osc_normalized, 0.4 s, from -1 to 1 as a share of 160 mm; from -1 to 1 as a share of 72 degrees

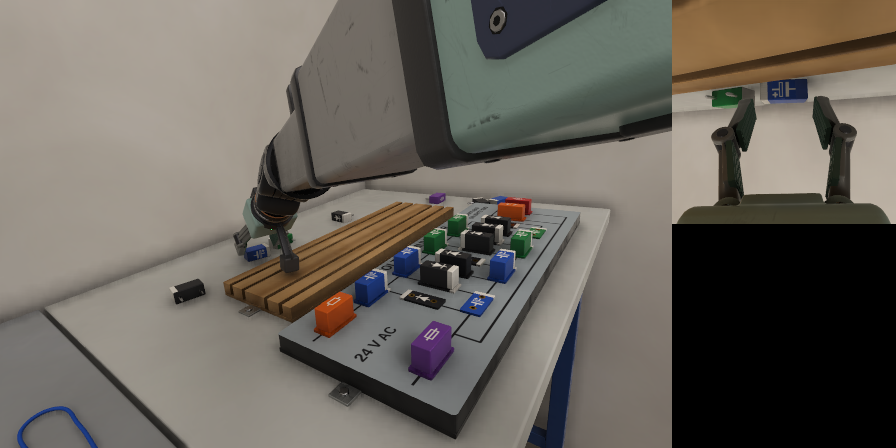R 825 -414 29, 72 -25 -65, 32 95 0, 57. Base. Camera 279 -12 256, 63 -72 -30, -77 -63 -9

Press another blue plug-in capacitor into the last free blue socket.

[0.024, -0.004, -0.049, 0.000, 0.000, 0.000, -0.18, 0.000, 0.000, 0.000]
